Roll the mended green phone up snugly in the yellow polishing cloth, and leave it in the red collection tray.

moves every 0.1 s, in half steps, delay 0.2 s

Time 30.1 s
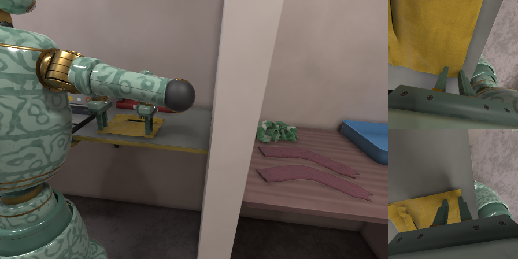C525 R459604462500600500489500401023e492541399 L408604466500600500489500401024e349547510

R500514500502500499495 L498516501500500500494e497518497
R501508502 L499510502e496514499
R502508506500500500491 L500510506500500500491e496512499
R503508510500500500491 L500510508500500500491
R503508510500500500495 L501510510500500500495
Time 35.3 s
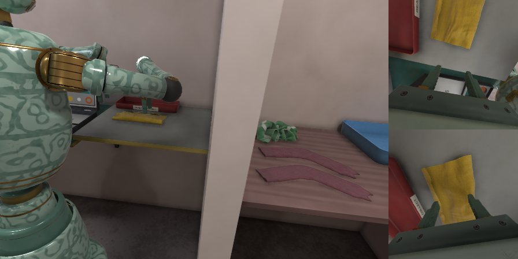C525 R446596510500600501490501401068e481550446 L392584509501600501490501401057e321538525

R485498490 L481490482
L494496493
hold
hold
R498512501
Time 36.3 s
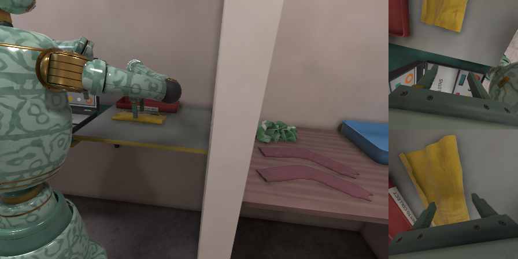C525 R438601505501600500489500401085e480552447 L384579502500600500490500401070e315532527

R498512499
hold
hold
R500498500500500500494
hold
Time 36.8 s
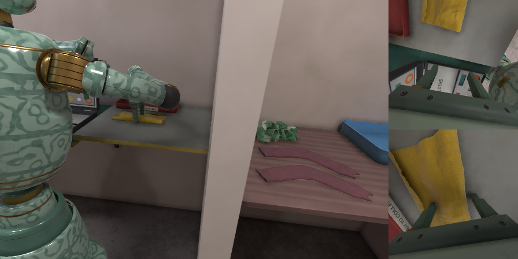C525 R438607505500600500489500401085e480556446 L384579502500600500490500401070e315532527

hold
R499500498502500499494
hold
R499498498500500500494
hold
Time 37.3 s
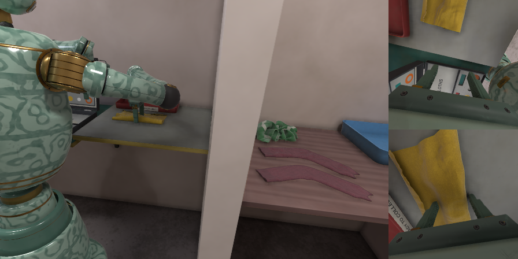C525 R438607505501600500489500401073e480557446 L384579502500600500490500401070e315532527

R500498500500500500494
R500500500
R500500500500500500494
hold
R499498498500500500494
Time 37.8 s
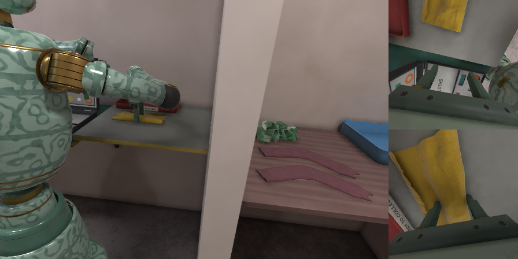C525 R438606505501600500489500401061e480556446 L384579502500600500490500401070e315532527

hold
R499500498500500500494
hold
R500498500500500500494
hold
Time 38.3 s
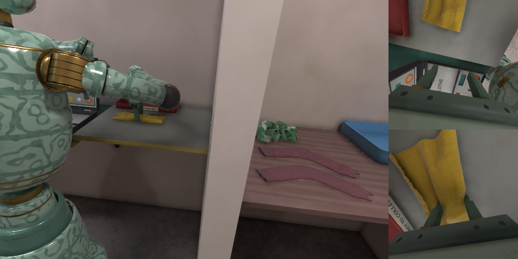C525 R438606505500600500489500401048e480556446 L384579502500600500490500401070e315532527

hold
R498500499
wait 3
R501490504
R500476508
R501458518
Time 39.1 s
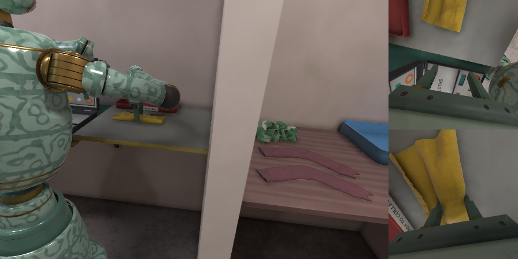C525 R438606505500600500489500401048e480556446 L384579502500600500490500401070e315532527

R502446529502500499500
R504444545506500500500
R506450559510498499500
R506458575514496498500
R507468585516496498500
